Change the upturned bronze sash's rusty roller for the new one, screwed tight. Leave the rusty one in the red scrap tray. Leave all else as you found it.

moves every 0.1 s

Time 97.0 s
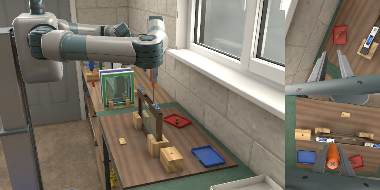C521 R512604566497600500468499595027e503549483 L507609642555583503444540428030e434566715

R499504500500479500500
hold
hold
hold
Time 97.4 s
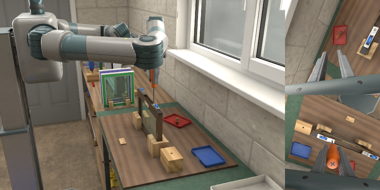C521 R512605566497600498451500587027e504550484 L507609642555583503444540428030e434566715

hold
R499502501500524500500
R498502501500547500500e499500496
R499503501501563499500
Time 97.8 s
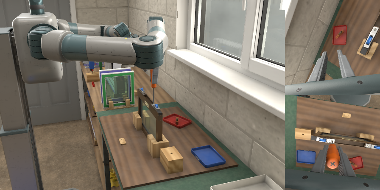C521 R512605566497600499482500598027e504550484 L507609642555583503444540428030e434566715

R499503501501568499500
R499503501501569500500
R499503501501569500500e498501494
R499503501501569500500
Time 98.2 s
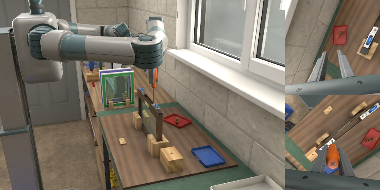C521 R512605566498600502560500580027e503549482 L507609642555583503444540428030e434566715

R499503500501570499500
R499503500501570500500
R500503500501569500500e500498498
R500503500500569500500
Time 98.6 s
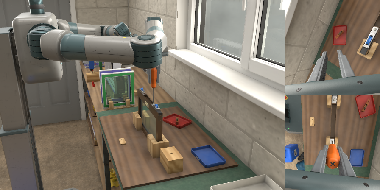C521 R512605566500600503600500509027e503549481 L507609642555583503444540428030e434566715

R500503500500569499500
R500503500500570499500
R500503499500570499500
R499503499500569500500
